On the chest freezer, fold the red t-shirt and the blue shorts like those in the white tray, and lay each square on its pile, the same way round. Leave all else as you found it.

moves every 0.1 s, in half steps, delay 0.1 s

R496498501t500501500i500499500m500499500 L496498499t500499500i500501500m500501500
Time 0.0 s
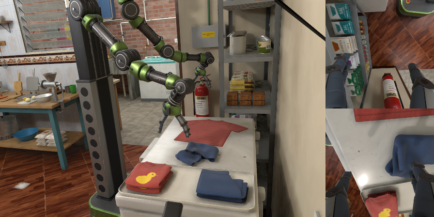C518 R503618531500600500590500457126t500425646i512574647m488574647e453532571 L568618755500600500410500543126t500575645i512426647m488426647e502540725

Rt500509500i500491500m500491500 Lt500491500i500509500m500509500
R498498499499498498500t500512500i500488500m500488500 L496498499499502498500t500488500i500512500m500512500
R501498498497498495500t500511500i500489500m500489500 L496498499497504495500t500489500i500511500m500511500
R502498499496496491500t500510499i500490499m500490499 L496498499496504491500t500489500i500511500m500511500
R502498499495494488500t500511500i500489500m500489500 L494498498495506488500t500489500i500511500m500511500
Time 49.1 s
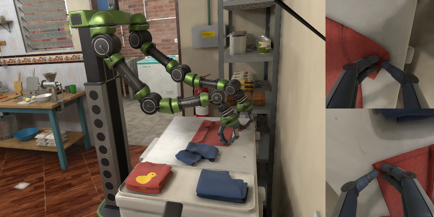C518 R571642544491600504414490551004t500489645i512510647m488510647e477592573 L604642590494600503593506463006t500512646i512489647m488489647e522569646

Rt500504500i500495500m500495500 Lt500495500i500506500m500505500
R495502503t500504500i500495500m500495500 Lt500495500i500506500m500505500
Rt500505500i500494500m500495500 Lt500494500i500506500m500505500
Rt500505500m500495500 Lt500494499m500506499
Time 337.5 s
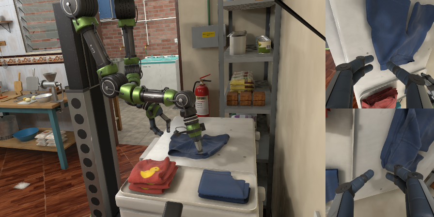C518 R530625502522590537493464593025t500478646i512520646m488520647e439556535 L492623550536592484584460464028t500523645i512478646m488478646e447561650

R477456523478468488500 L511480563493496510500
R475462522478466490500 L512478553495498509500
R475468524475464491500 L512480547498498508500
R470470525475462491500 L512480545500498506500
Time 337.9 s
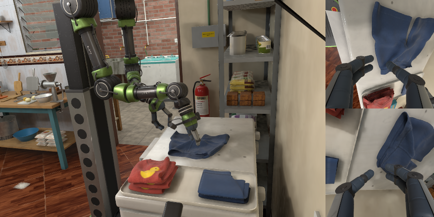C518 R527617505522593530475476594025t500478646i512520646m488520647e431559540 L494620561531593479588464468028t500523645i512478646m488478646e445561662

R470472525474462491500 L511478543500498506500
R467472528474460491500 L510476540500498506500
R465474528474460491500 L510476540500498506500
R463478529475462491500 L509478536501498504500
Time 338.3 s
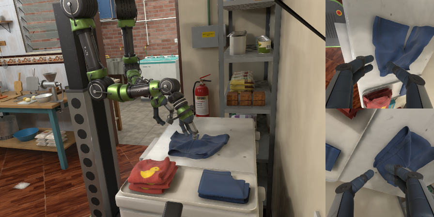C518 R522613509521596520454491589025t500478646i512520646m488520647e422561544 L496617568527594480589468469028t500523645i512478646m488478646e443560668

R463482529475464491500 L510480532501498504500
R465486528477466492500 L508482525501498504500
R468490524481470493500 L507482521501498504500
R474492520485476494500 L504486516501498504500
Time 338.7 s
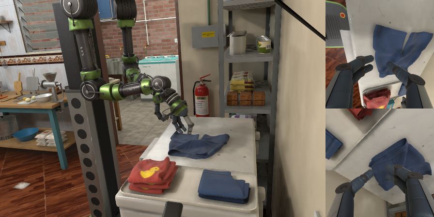C518 R516609513522597511437506577025t500478646i512520646m488520647e411561548 L497613573524595480591470470028t500523645i512478646m488478646e441559672

R477496516488482497500 L504488514
R484496512490486497500 L502492509
R487498509 L500494506
hold
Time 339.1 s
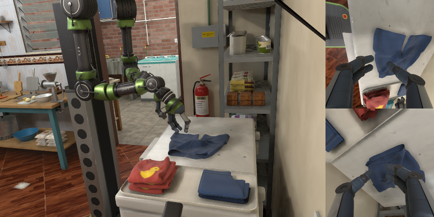C518 R513609516524597506428513568025t500478646i512520646m488520647e405561550 L498612576523595481591472470028t500523645i512478646m488478646e440559673

R495500503498498499500
hold
hold
hold
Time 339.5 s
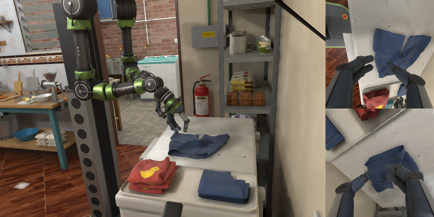C518 R512609516524597505427515567025t500478646i512520646m488520647e403561551 L498611576523595481591472470028t500523645i512478646m488478646e440559673

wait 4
L498498499
hold
hold
R495500503t500497500i500504500m500504500 L499502502501500502500t500502500i500498500m500498500
R492506506499498502500 L499506502501498504500
R488514513501494504500t500497500i500503500m500503500 L501512502502498507500
R483520518500492506500 L503518503504498509500
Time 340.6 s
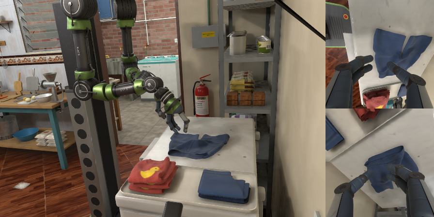C518 R512609517524597505426514566030t500476646i512523646m488523647e403561551 L498612576521596481592474471031t500525645i512477646m488476646e440559672

R479526523502490509500 L505524504505496512500
R474530526501488511500 L507528504506496514500
R474534528501488511500 L507530504506496516500
R471536529499488510500 L507528504506496516500
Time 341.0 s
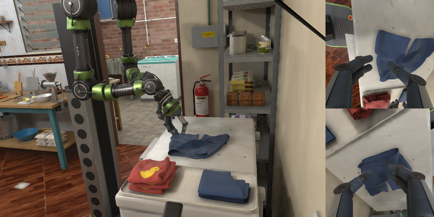C518 R508613520518598507422510562031t500475646i512524646m488524647e402561551 L499616576515598484594481472032t500525645i512476646m488476646e440559670

R473536530499488510500 L505530505506496516500
R473534530501488511500 L507530506506496516500
R473534530501488511500 L507530506506496516500
R474534528501488511500 L507530504506496516500
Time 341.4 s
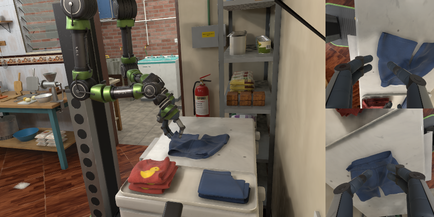C518 R504619525512599508418505557031t500475646i512524646m488524647e399560551 L501621577506599488596491473032t500525645i512476646m488476646e441560666

R474534528501488511500 L507530504506496514500
R474534528501488511500 L507530504506496514500
R474532528501488511500 L505528505506496514500
R475530524499488510500 L505526504504496514500
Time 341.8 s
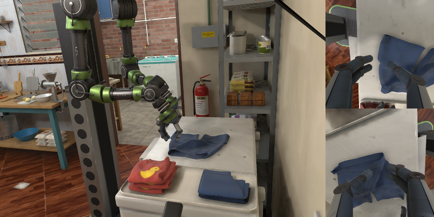C518 R500625529505599509414500551031t500475646i512524646m488524647e398560551 L502626578498600492597500475032t500525645i512476646m488476646e442561661

R480522519 L503520503503496511500
R486516515500494506500 L503514503
L501506502503498503500
L499502502
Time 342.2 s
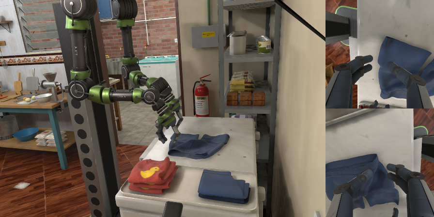C518 R497629532500600509412496547031t500475646i512524646m488524647e397560551 L503629578492599493597506477032t500525645i512476646m488476646e444561658

hold
L498500501500500500500
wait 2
R499500504
R500500506 L500498506 B500498500
R501500511 L501498511 B500495500
